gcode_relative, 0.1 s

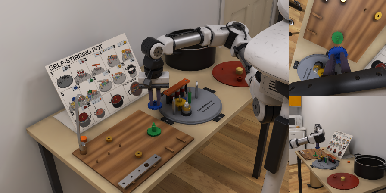R 618 178 134, 0 1 -100, 66 75 1, 15. Base. Camera -193 831 835, 67 -50 -54, -63 -78 -6

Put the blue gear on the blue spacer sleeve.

G91 G1 X3.6 Y-22.8 Z0.3 A0.0 B0.0 C0.0 S8.4
